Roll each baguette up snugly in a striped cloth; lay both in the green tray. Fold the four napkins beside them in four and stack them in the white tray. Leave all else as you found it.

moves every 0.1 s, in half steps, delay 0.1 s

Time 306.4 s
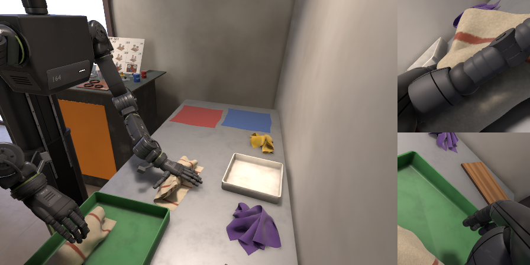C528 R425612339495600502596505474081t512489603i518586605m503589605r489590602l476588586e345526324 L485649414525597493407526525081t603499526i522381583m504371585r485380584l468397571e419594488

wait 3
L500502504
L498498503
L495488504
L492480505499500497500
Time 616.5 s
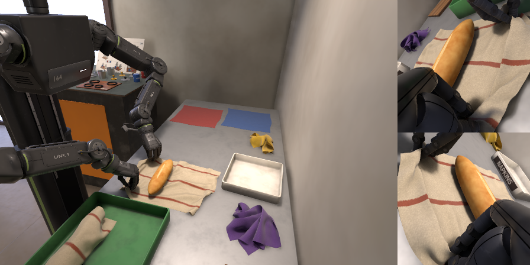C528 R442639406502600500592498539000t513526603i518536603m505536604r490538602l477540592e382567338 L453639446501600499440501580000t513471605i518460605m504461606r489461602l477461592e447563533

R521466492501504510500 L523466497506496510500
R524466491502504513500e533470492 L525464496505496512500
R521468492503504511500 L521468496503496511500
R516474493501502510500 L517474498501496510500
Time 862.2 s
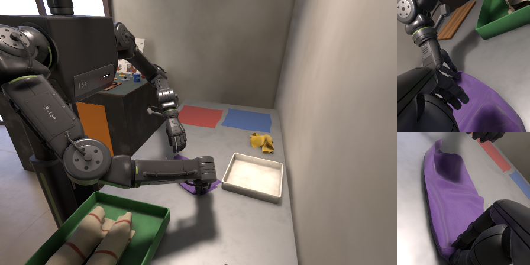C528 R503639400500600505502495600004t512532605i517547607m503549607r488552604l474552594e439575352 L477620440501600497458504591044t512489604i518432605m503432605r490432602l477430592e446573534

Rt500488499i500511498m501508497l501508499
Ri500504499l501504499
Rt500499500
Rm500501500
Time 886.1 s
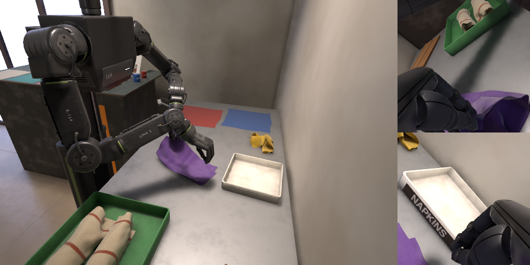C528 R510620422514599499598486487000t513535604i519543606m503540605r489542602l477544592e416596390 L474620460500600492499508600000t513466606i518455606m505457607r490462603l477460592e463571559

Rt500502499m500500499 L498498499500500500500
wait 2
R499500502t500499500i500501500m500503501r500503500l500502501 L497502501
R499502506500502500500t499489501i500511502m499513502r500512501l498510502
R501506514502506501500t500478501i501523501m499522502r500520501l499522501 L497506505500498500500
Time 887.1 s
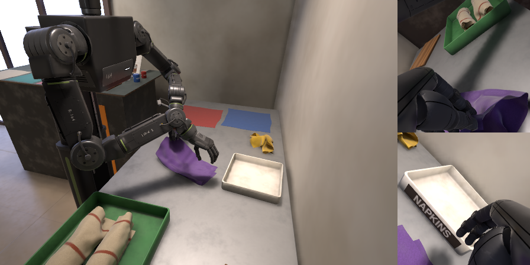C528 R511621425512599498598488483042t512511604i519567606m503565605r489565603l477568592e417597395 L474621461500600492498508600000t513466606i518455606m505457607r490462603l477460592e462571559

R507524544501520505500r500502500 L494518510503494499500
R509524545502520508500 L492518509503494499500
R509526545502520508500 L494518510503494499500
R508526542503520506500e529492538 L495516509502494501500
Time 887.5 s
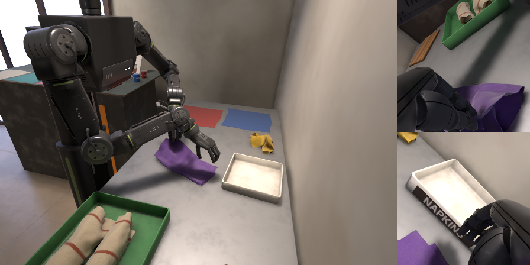C528 R512626432508600498596492472047t513509604i518569605m504569605r490570602l476572592e420597404 L474624462501600493495507600000t513466606i518455606m505457607r490462603l477460592e460571560

R505528538501518505500e532490521 L495514509502496501500
R502532532502516504500e534490506 L495510504502496501500
R502532524501514503500e532490500 L496506502
R500534519501512503500e526492499
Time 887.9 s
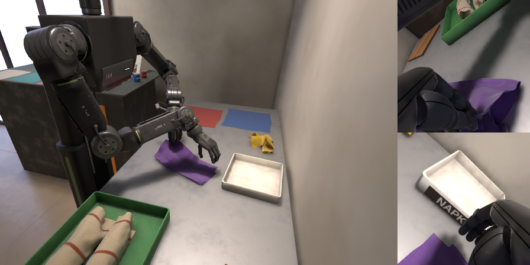C528 R513631439504600499592496461047t513509604i518569605m504569605r490570602l476572592e425596409 L473627464500600494492506600000t513466606i518455606m505457607r490462603l477460592e458571561

R498532515501510503500e522492499
R498532511e515494497
R498528508502504501500e514494496
R498526503
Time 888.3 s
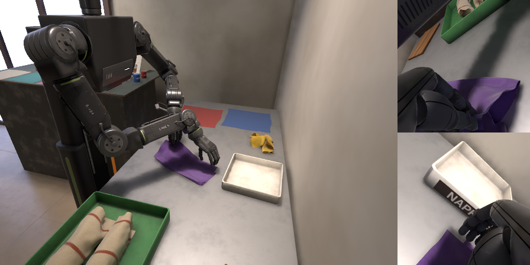C528 R514637442502600499590498456047t513509604i518569605m504569605r490570602l476572592e429595409 L473627464500600495491505599000t513466606i518455606m505457607r490462603l477460592e458572561

R499524502 L497500498
R498518499
R498514499e507498492
R498510499e508498491
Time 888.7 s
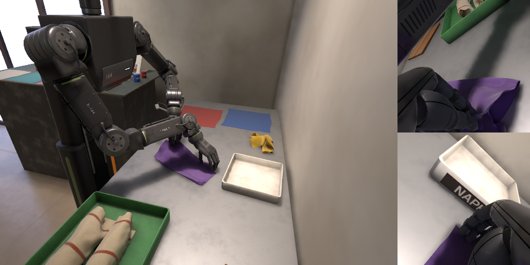C528 R514641443502600499589498455047t513509604i518569605m504569605r490570602l476572592e430594409 L473627464500600495491505599000t513466606i518455606m505457607r490462603l477460592e458572561

R498508499e507498492
hold
hold
Rt500500501
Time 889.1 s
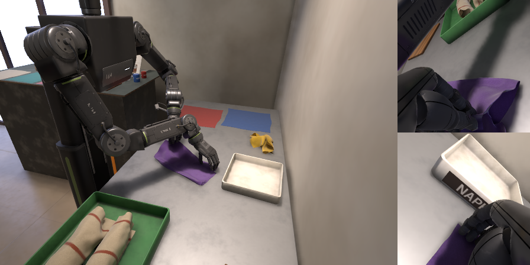C528 R514642443502600500589498455047t512509604i518569605m504569605r490570602l476572592e431594408 L473627464500600495491505599000t513466606i518455606m505457607r490462603l477460592e458572561

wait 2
Rt501505500i500495500m500495500r500495500l500497500
hold
Ri500495500m500495500r500495500l500497499
Rt500505500i500495500m500495500r500495500l500497499
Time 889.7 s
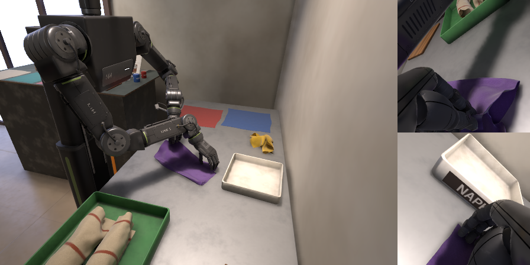C528 R514642443501600500589499455042t512511605i518565605m504565605r490566602l477569592e431594408 L473627464500600495491505599000t513466606i518455606m505457607r490462603l477460592e458572561

Ri500495500m500495500r500495500l500496500
Rt500505500i500495500m500495500r500495500l500494500
Rt501505500i500495500m500495500r500495500l500494500
Rt501505500i500495500m500495500r500495500l500495500
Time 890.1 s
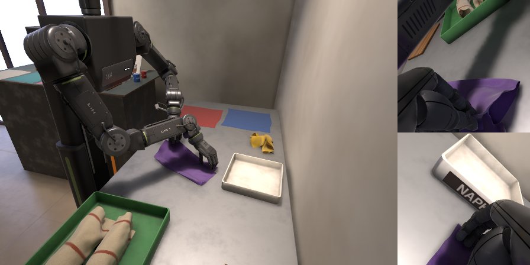C528 R514642443501600500589499455034t512513605i518559605m504559605r490560602l477564592e431594408 L473627464500600495491505599000t513466606i518455606m505457607r490462603l477460592e458572561

Rt501505500i500495500m500495500r500495500l500495500
Rt501506500i500495500m500495500r500495500l500495500
Ri500495500m500495500r500495500l500495500
Rt500506500i500495500m500495500r500495500l500495500
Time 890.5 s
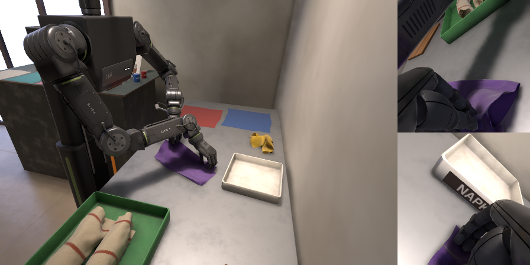C528 R514642443501600500589499455025t512516605i518553605m504553605r490554602l476557592e431594408 L473627464500600495491505599000t513466606i518455606m505457607r490462603l477460592e458572561

Rt500507500i500495500m500495500r500495500l500495500
Rt501507500i500494500m500495500r500495500l500495500
Ri500494500m500495500r500494500l501495500
Rt501503499i500494499m500495500r500494500l501495500
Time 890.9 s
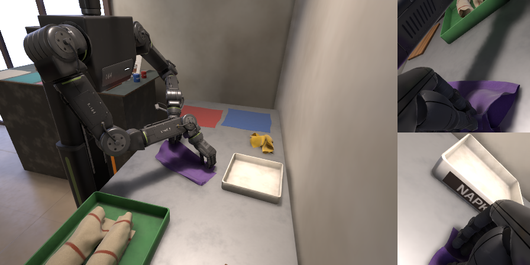C528 R514642443501600500589499455016t512519605i518547606m504547605r490547602l476551592e431594408 L473627464500600495491505599000t513466606i518455606m505457607r490462603l477460592e458572561

Ri500494498m500495500r500494500l500495500
Ri500495499m500495500r500494500l500495500
Rt501509499i500499500m500500499l500494500
Rt502518496i499496498m500499498
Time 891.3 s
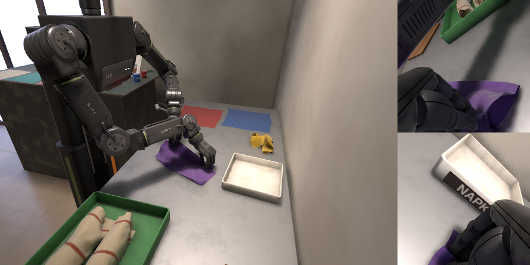C528 R514642443501600500589499455009t512519604i518540604m504540605r489540603l477544592e431594408 L473627464500600495491505599000t513466606i518455606m505457607r490462603l477460592e458572561

Rt503526492i499491496m500496497
Rt503526491i499491496
hold
Rt502523492i497491496m500495499 L496498500
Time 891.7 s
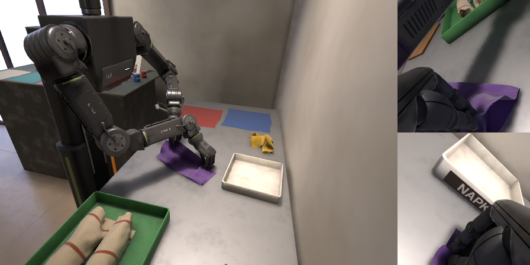C528 R514642443501600500589499455000t513527603i519537604m504538603r490538603l477540592e431594408 L473627464500600495491505599000t513466606i518455606m505456607r490462603l477460592e458572561

Ri499489495
Rt503523491m501495498
Rt503524490i498489494m502495497
hold
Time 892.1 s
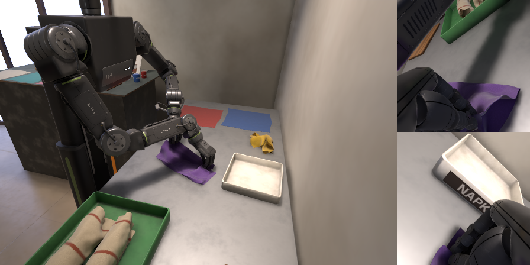C528 R514642443501600500589499455000t513528604i517537604m503537604r490538603l477540592e431594408 L473627464500600495491505599000t513466606i518455606m505456607r490462603l477460592e458572561

Rm500494497
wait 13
R499502495
R499498495
R499492495
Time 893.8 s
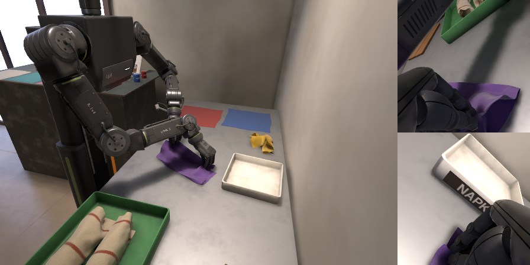C528 R514642443501600500589499455000t513528604i518537604m506538605r490538603l477540592e431594408 L473627464500600495491505599000t513466606i518455606m505456607r490462603l477460592e458572561

R498486492
R497478489499500497500
R496472486 L497496501
R497468482498498496500 L500494500500502500500
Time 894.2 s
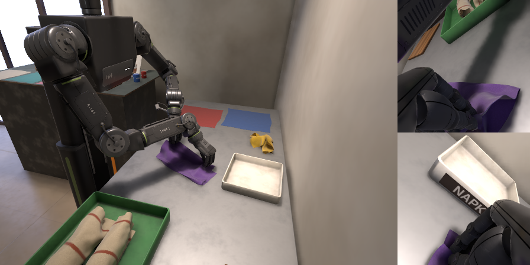C528 R513640442502600500589498455000t513528604i518537604m506538605r490538603l477540592e430594407 L473627464500600495491505599000t513466606i518455606m505457607r490462603l477460592e458572561

R497464477498496496500 L503492499
R497460470497494494500 L505492499498504499500
R496460463497494494500 L506490497498506499500
R498458457497492494500 L509486496498506499500
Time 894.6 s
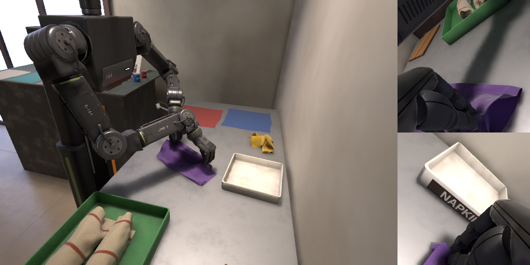C528 R513634438504600498590495457000t513528604i518537604m506538605r490538603l477540592e429594404 L474626464500600494493506600000t513466606i518455606m505457607r490462603l477460592e459571561

R498458452496492491500 L511486497497506501500
R501458452496490491500 L513486498497506501500
R501462452496490491500 L511486497497506501500
R502466457495492492500 L508488498498506499500
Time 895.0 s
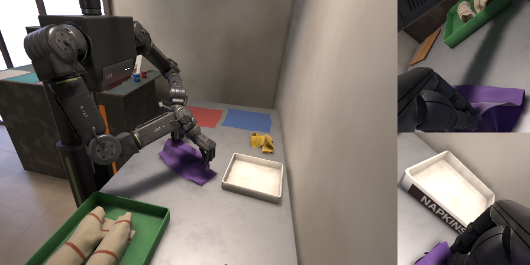C528 R513627432509600497592491462000t514528604i518537604m506538605r490538603l477540592e427594397 L477624463500600492497508600000t513465606i518455606m505456607r490462603l477460592e461570561

R501472463495494492500t501525490e496492463 L505490499500506500500
R501478470 L502492501
R502484478498496496500 L501494503
hold
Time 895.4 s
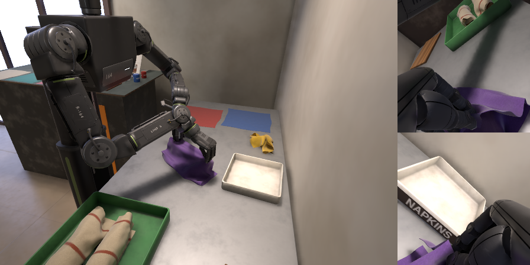C528 R513623427512599496593487465000t515528604i518537604m505533602r490538603l477540592e426594391 L478622463501600491499509600000t512464606i518454607m505454608r489461603l477460592e463569561

L496500502
Lr500501499
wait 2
R498492492498498496500 L493496500499502502500
R495486492498496496500 L492488498
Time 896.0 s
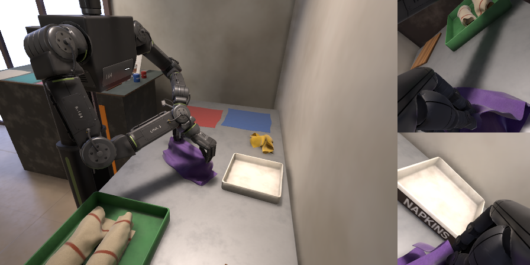C528 R513622426512599496593487466000t515528604i518537604m504532602r490538603l477540592e426593389 L479622463501600491500509600000t512464606i518454607m505454608r489461602l477460592e463568561

R492478490497490494500 L492478493497504501500
R487468490498484492500 L492470490497504501500
R484456491497478489500 L491458488495506501500
R483444493497476489500 L491446488493506500500
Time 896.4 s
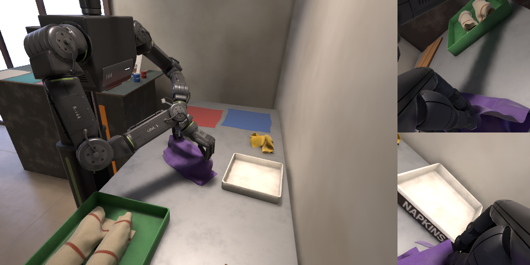C528 R512618425516599496595484473000t515529604i518537604m504532602r490538603l477540592e425593387 L478618461500599489502511599000t512464606i518454607m505454608r489462602l477460592e464568561

R483434493496474486500 L493434489490508501500
R487428495497474485500 L495428492490508501500
R490424497497476485500 L498426496490508501500
R494422499497478485500e509480461 L498424499489508503500
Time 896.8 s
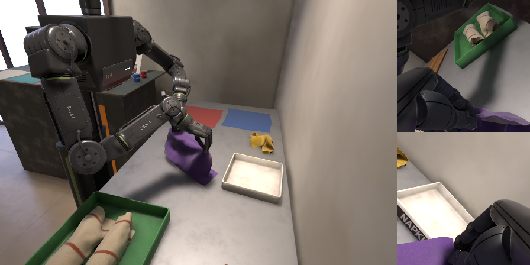C528 R510608425524597498596476487000t514531604i518538604m504532602r490538603l477540592e423591380 L477608460499599484506516599000t512464606i518454607m505455608r489462602l477460592e466565562

R497422501497478485500 L501422503487508502500
R499422502499480486500 L502422504487508502500
R501420503499482486500 L504422505488506500500
R503420502499482486500 L505422508490506501500
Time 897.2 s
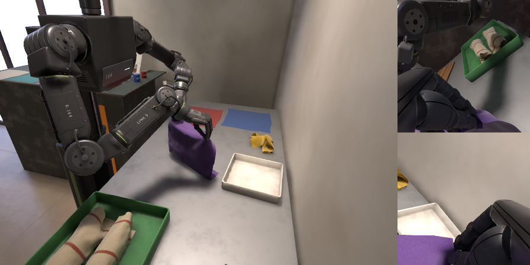C528 R510595425532595500595468499000t514531604i518538604m504532602r490538603l477540592e424588374 L478595460498597477510523597000t512464606i518454607m505455608r489462602l477460592e468559564

R506422506501482487500 L506424510489506503500
R508422507501482487500 L507424511489506503500
R508424510502484489500 L509428512490506501500
R508428510501486491500 L510430511492506502500
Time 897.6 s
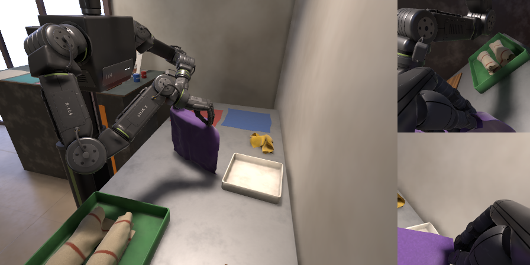C528 R512582426539592504592461508000t514531604i518538604m504532602r490538603l477540592e428585371 L479582461496596471513529595000t512464606i518454607m505455608r489462602l477460592e470553567

R508438510501488491500e534476490 L508438510493506500500
R508448507500490493500 L507450509495504501500
R505462503501492494500 L503462506495502501500
R502472501 L502474504
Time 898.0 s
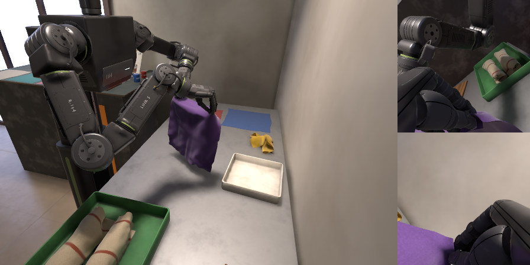C528 R513572428542590507589457514000t514531604i518538604m504532602r490538603l477540592e434581370 L481572463495595468516533593000t512464606i518454607m505455608r489462602l477460592e470548569

L499486502497502501500
hold
hold
R498498499
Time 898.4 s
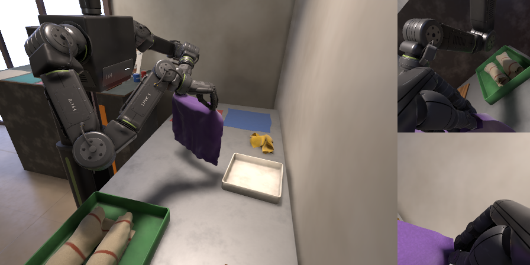C528 R514570428543590508589456515000t514531604i518538604m504532602r490538603l477540592e435580369 L482570463494594466516534593000t512464606i518454607m505455608r489462602l477460592e470547569

hold
hold
hold
hold
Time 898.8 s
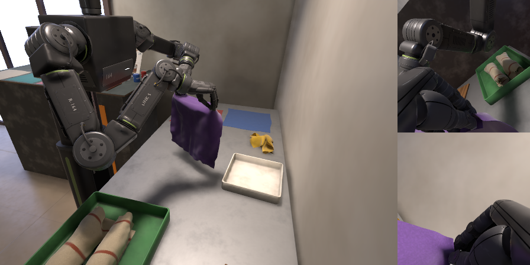C528 R514570428543590508589456515000t514531604i518538604m504532602r490538603l477540592e435580370 L482570463494594466516534593000t512464606i518454607m505455608r489462602l477460592e470547570

hold
hold
hold
hold
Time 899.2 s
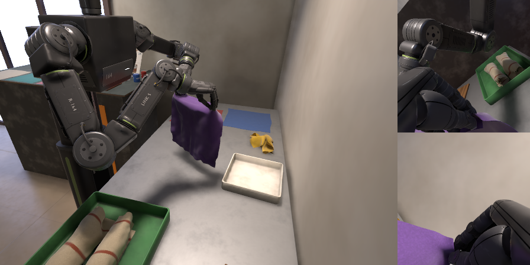C528 R514570428543590508589456515000t514531604i518538604m504532602r490538603l477540592e435580370 L482570463494594466516534593000t512464606i518454607m505455608r489462602l477460592e470547570

hold
hold
hold
hold
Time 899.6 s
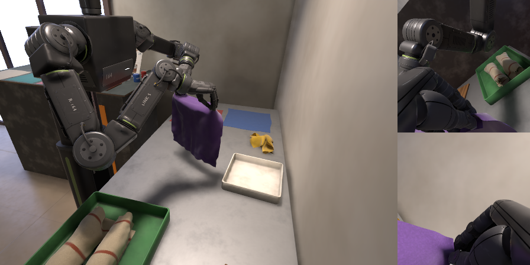C528 R514570428543590508589456515000t514531604i518538604m504532602r490538603l477540592e435580370 L482570463494594466516534593000t512464606i518454607m505455608r489462602l477460592e470547570

hold
hold
hold
hold
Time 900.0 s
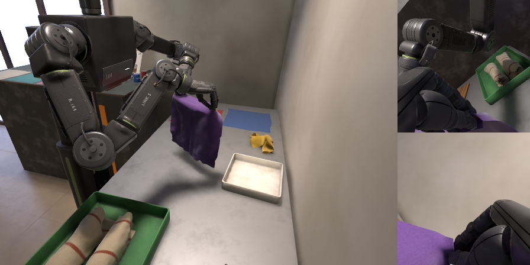C528 R514570428543590508589456515000t514531604i518538604m504532602r490538603l477540592e435580370 L482570463494594466516534593000t512464606i518454607m505455608r489462602l477460592e470547570

hold
hold
hold
hold
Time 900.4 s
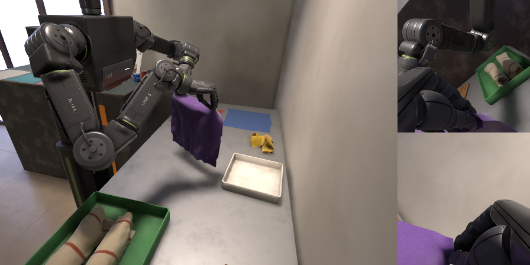C528 R514570428543590508589456515000t514531604i518538604m504532602r490538603l477540592e435580370 L482570463494594466516534593000t512464606i518454607m505455608r489462602l477460592e470547570

hold
hold
hold
hold
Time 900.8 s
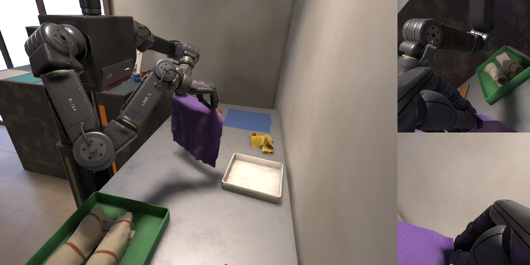C528 R514570428543590508589456515000t514531604i518538604m504532602r490538603l477540592e435580370 L482570463494594466516534593000t512464606i518454607m505455608r489462602l477460592e470547570

hold
R497504498 L497502498
R497510498 L495508497
R493518496499500502500 L493518496
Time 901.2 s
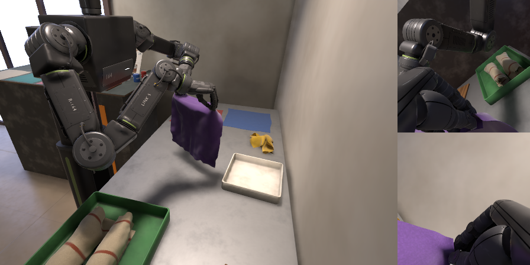C528 R514570428543590508589456515000t514531604i518538604m504532602r490538603l477540592e435580369 L482570463494594466516534593000t512464606i518454607m505455608r489462602l477460592e470547569

R492526493 L490528494503500499500
R488536488498500503500 L487538490
R485544486500500504500 L483544485504500500500
R479550481499500506500 L479548481
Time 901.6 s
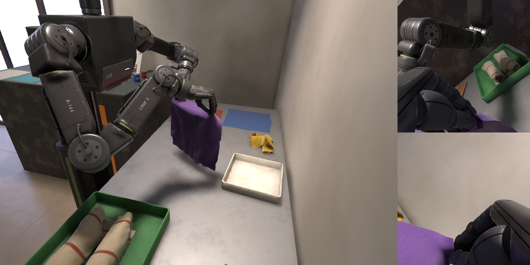C528 R513575427542591507589458515000t514531604i518538604m504532602r490538603l477540592e432581369 L480575462494594467516533593000t512464606i518454607m505455608r489462602l477460592e470549569

R474550478499500506500 L472550477505500499500
R470548473499500506500 L468548472505500499500
R467546469499498506500 L464544470506500497500
R464546467498500508500 L461544468505500499500
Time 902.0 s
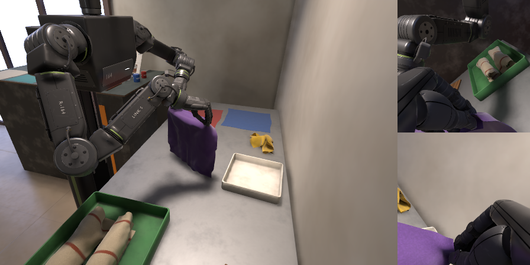C528 R508583423538592507591461516000t514531604i518538604m504532602r490538603l477540592e425582366 L476584458494595470516531594000t512464606i518454607m505455608r489462602l477460592e470555566

R463544464498500508500 L462542466505500499500
R462542466499500509500 L460542465505500499500
R462542466499500509500 L460542465508500498500
R462542466 L460540465
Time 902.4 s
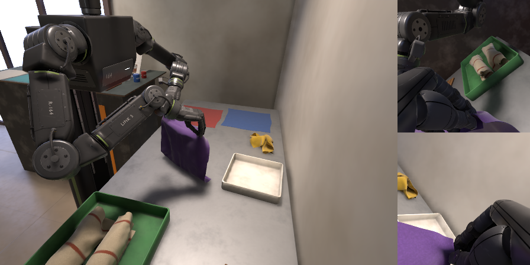C528 R502591418534594506592466516000t514531604i518538604m504532602r490538603l477540592e416581361 L470591453495596473517528595000t512464606i518454607m505455608r489462602l477460592e471562560

R463542464499500506500 L459540464505500499500
R462542466499502506500 L459540464505500499500
R460540465498502508500 L459540464508500498500
R460540465498504508500 L459540464508500498500
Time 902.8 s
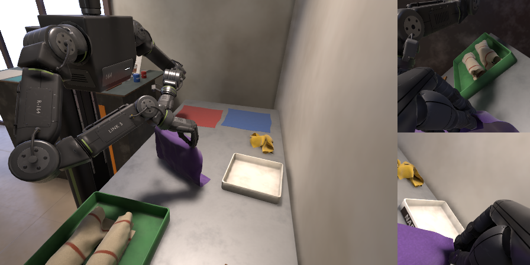C528 R496598412530595506594469516000t514531604i518538604m504532602r490538603l477540592e408579356 L464598447496597477517524596000t512464606i518454607m505455608r489462602l477460592e470571553

R461540463498504508500 L459540464508500498500
R460540465498504508500 L459540464508500498500
R460540465499504509500 L460538465
R462538466 L460536465505500499500
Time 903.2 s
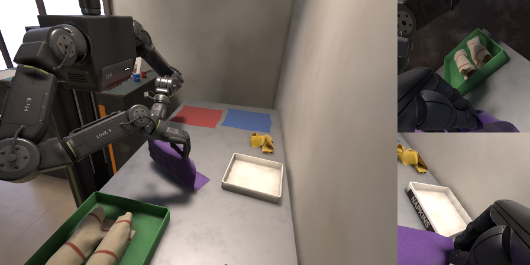C528 R490605406526596504595474514000t514531604i519539604m504532602r490538603l477540592e400576352 L458605440497598481517519597000t512464606i518454607m505455608r489462602l477460592e467579545

R464536467499502506500e468470476 L463534469505500499500
R468532472499502506500 L465530472505500499500
R474526478499502506500 L472526477505500499500
R481518484 L480518483
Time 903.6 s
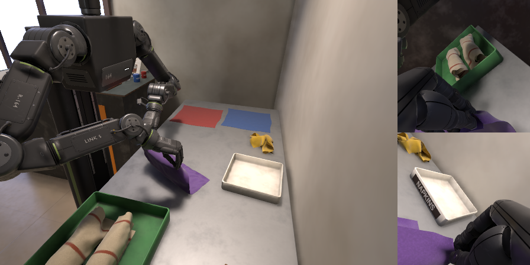C528 R484611400523597504597477513000t514531604i519539604m504532602r490538603l477540592e393571349 L452611435497599485517516597000t512464606i518454607m505455608r489462602l477460592e464585538

R486512489498502503500 L486512489503500499500
R491506495
L494502499
hold
